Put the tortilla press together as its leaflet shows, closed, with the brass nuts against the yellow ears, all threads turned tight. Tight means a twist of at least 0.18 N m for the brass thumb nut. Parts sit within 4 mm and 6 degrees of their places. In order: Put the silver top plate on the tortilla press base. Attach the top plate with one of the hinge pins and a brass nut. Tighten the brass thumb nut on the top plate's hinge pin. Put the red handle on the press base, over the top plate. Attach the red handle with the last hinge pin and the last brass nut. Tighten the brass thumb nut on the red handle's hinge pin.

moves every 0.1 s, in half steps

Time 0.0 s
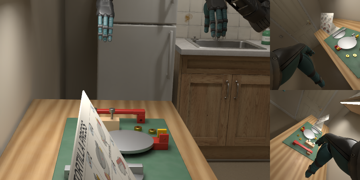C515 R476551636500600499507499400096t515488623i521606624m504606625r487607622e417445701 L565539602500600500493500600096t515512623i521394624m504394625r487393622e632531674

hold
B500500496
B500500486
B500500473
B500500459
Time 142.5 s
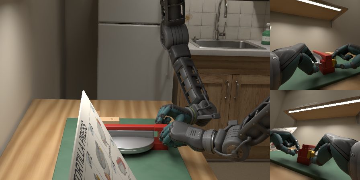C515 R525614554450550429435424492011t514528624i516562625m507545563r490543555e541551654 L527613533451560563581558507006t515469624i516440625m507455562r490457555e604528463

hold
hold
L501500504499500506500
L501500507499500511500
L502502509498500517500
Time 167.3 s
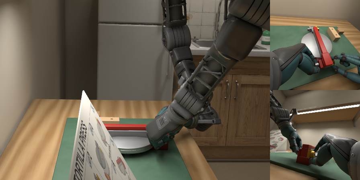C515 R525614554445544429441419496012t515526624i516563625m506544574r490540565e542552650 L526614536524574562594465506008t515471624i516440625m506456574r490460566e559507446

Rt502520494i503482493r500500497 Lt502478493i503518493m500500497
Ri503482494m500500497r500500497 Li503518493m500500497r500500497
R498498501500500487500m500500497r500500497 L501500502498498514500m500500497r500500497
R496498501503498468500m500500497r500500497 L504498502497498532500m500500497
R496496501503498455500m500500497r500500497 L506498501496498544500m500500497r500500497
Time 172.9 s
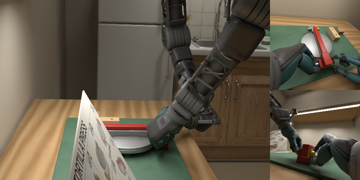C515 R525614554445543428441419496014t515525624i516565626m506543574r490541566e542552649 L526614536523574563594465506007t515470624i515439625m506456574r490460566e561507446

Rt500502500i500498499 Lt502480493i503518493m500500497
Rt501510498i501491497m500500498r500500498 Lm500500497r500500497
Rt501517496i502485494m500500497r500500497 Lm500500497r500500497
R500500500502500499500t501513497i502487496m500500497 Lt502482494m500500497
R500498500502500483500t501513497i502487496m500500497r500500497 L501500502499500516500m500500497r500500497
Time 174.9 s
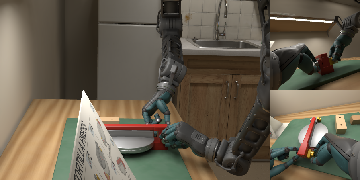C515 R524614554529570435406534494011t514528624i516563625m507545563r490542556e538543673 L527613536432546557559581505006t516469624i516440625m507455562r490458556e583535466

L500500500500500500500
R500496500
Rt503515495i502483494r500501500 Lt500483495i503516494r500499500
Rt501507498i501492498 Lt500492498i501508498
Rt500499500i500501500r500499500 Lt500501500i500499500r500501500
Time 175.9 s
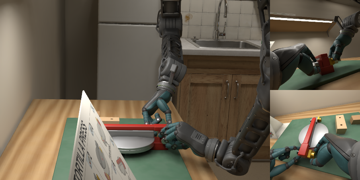C515 R524613554530569434406534494018t514523624i515568625m507545564r490542556e538543674 L527613536432546557559581505014t516473624i516434625m507455563r490458556e583535466

Ri500502500m500498507r500499506 Li500498500m500501506r500501505
R500502500500500513500m500499507r500499506 L499500498502500486500t499501500m500500506r500502506
R503500500497500532500m500500503r500499505 L496498498503500468500m500500503r500501506
R508500501497500548500m500500502r500499504e557496491 L496496498503500452500i499500500m500500502e506454452
R508500501497500555500m500500502e526502488 L494494499503500445500m500500502r500500503
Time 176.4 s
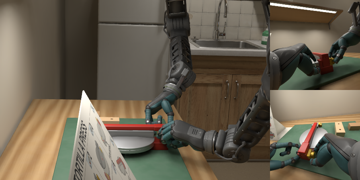C515 R524614555512574434401509493019t514523624i515570625m507543571r490540565e546542673 L527614536446562557578563506015t515474624i515432625m507456569r490460565e584530460

R507500499496500556500e486512483 L492494499504500444500
R506500498496500559500m500500502r500500501e465520474 L490496497504500441500m500500502
R507502499495500562500m500501502e473522465 L490498497503500439500m500500502
R507502499494500561500 L492498499503500439500
R508502501495500555500 L494498499505500445500m499500502
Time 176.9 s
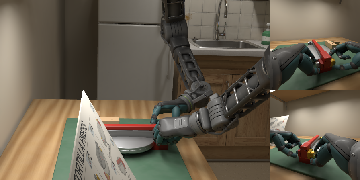C515 R525614554472567431410456494019t514523624i515570625m507544574r490540566e542547665 L526614536485579560599513507015t515474624i515432625m507456572r490460565e586518450

R506502501495500549500 L494498502505500451500e464474480
R504502499496500546500 L493498501504500454500m500500502e428470480
R502504499497500545500 L493500501504500454500
R504506499498500547500 L494502499503500452500m500500501
R503504500498500540500 L496504498502500460500
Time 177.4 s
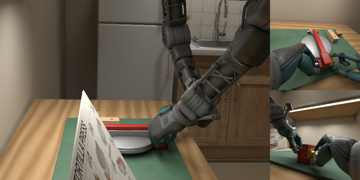C515 R525614554447547429437422495019t514523624i515570625m507544574r490540566e542551653 L526613536519576563595471506015t515474624i515432625m506456574r490460565e568510446

L496502495500500477500e434474500
hold
hold
R500502500500500500500
hold
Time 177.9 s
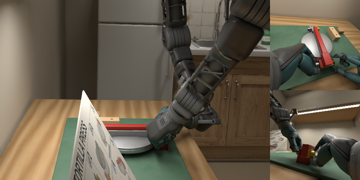C515 R525614554445544429441419496019t514523624i515570625m507544574r490540566e542552650 L526614536524574562593465507015t515474624i515433625m506457574r490460565e560507446

hold
Rt501503501i500495500 Lt500495500i500505500
hold
Rt500504500i500495500 Li501505500
Rt500505500i500495500 Lt500501500i501505500
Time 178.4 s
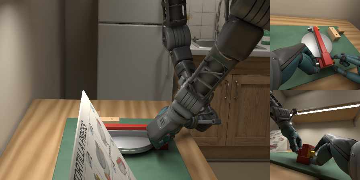C515 R525614554445544429441419496014t515526625i515565626m507544574r490540566e542552650 L526614536524574562593465507009t515471624i516437626m506457574r490460565e560507446

Rt500506500i500495500 Lt500501500i501505500
Rt501500500i500497500 Lt500499500i500502500
Rt501507498i501493498m500500499r500500499 Lt501491498i501506498m500500499
Rt502514496i503485495m500500497r500500497 Lt502483495i502512495m500500497r500500497
Rt502521493i503480492 Lt502478493i503518493
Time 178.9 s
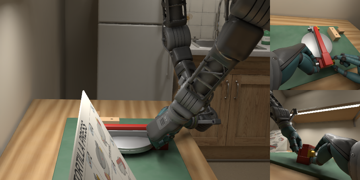C515 R525614554445544429441419496011t515527624i516562625m507544572r490540564e542552650 L526614536524574562593465507007t515470624i516440625m506456572r490460564e560507446

Ri503481493m500500497r500500497 Lt502480494i503518493m500500497r500500497
R500498500501500492500t502521493i503481493m500500497r500500497 L501498502500500510500i503519493m500500497r500500497
R497496500502500473500m500500497r500500497 L502498503499500528500m500500497
R497496500504500459500m500500497r500500497 L505498504498498542500m500500497r500500497
R498494501504500454500 L506498501496498546500
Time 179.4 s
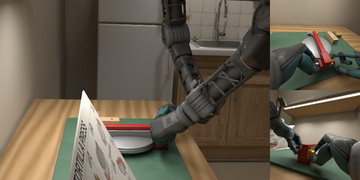C515 R524614554456556430425434495009t514529624i515562625m507544568r490540560e542550656 L526614536507579561599486508006t515469624i517440625m506456568r490460560e573512446

R497494500502498453500m500500497r500501497 L506500498496500546500t502480493m500500497r500499497e579530517
R494496499502500453500 L506500498496500546500e546524517
R493496501505500448500t504520494m500500497 L507500499496500554500m500500497
R493496501504500441500m500500497r500501499 L506502501497500561500m500499497r500499499
R491496502505500438500 L507502502496500564500e498542530
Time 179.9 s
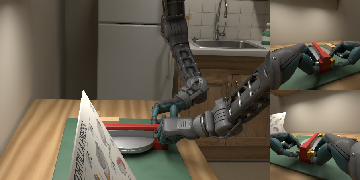C515 R524614554488572432403477493010t514528624i515562625m507544564r490542557e542546667 L526613536468574559594534508006t517469624i518440626m506456563r490459557e586520452

R492496499505500438500e517480532 L507502502495500565500
R490496500504500441500m499501499r499501499e528482523 L507504502495502562500r499499499
R493496501504500444500e504490518 L506504501496502559500
R492496499502500448500 L504504502496500554500
R494496499502500458500 L504504502498500542500
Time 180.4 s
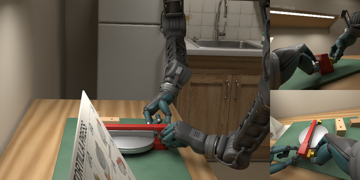C515 R524614554525571434404528494010t513528624i515562625m506545562r489543556e542543673 L527613536435550557564577506006t517469624i517440626m506455563r489457556e584533463

R497496500502500476500 L501502502497500522500
hold
hold
L499500498500500500500
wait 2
Rt503512497i502488496 Lt500488497i501512496
Rt500502500i500498500 Lt500498500i500502500
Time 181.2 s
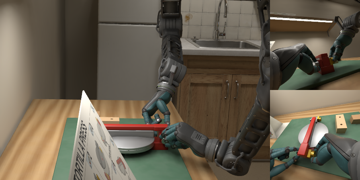C515 R524614554530570435406534494010t513529624i515563625m506545562r489543556e538543673 L527614536432546556559581505007t517469624i517440626m506455563r489457556e583536466

Rt500498500i500502500 Lt500502500i500498500
Rt500496500i500503500 L498500501t500503500i500496500
Rt501494499i500505499m500500502r500499502 Lt500505499i500493499m500500502r500501502
Rt502495500i500505500r500499505 Lt499505500i499494500m500501506r500501505
Rt502498500i500503500m500498507 Lm500502507r501501505
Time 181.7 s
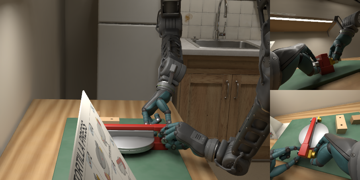C515 R524613554530569434406534494019t513523624i515569625m506545564r489542558e538543673 L527613536432546556559581505015t516475624i517433625m506456565r489458558e583536466

Rm500498508r501499506 Lt499501500i499499500m500501507r501501506
R501502502501500507500m500498505r501499505 L500498500501500492500i499500500m500500505r500501505
R504502502498500527500m500499503r500499504 L499498498502500473500t499498500m500500502r500501504
R507500502498500542500m500500502e558494493 L499496498502500458500m500500502
R510500503497500551500m500500502r500500501e538498490 L496496498503500449500m500500502r500500501
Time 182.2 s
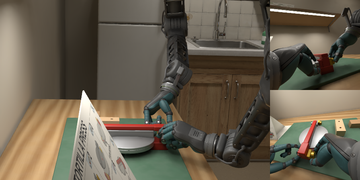C515 R524614554518573434402518493018t515523624i515570625m506542571r490540565e545542673 L527614536441557557572569506015t515475624i516432626m506457572r490460565e584531461

R508500501496500556500m500501502r500500501e502508486 L492496499504500444500r500500501
R507502499496500559500e473518478 L492494499504500441500
R506500498494500561500e465522469 L493496498504500441500
R507500499494500561500m500501501 L493498498504500441500
R507502499496500559500 L492498499504500444500
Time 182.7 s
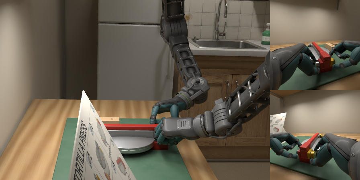C515 R524614555479569431407465494019t515523624i515571625m506543573r490540566e542546666 L526614536477577559597522508015t515474624i516432626m506457574r490460566e587519451

R507502499495500552500 L494498502505500448500e474472480
R504502499496500546500 L491498502506500452500e437470478
R503504500497500545500 L491500502504500454500e413466479
R504506499498500547500 L494502499503500452500
R503506500498500542500 L496502498503500455500
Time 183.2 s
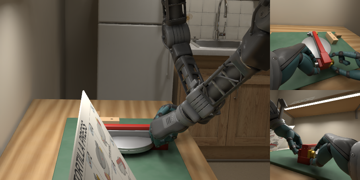C515 R525614555451551429432427495019t515523624i515570625m506543574r490540566e543551654 L526613536513577563597477507015t515474624i516432626m506457574r490460566e570511446

R502502499498500527500 L496502495501500472500
Li499500500
L503502500499500496500
R498502501500500500500
L497500500
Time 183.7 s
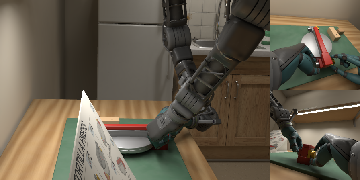C515 R525614554445544429441419496019t514523624i515570625m506543574r490540566e543552649 L526614536523574563593465507015t515474624i515432626m506457574r490460566e560507446

hold
hold
hold
Rt501504500i500495500 Lt500495500i500506500
hold
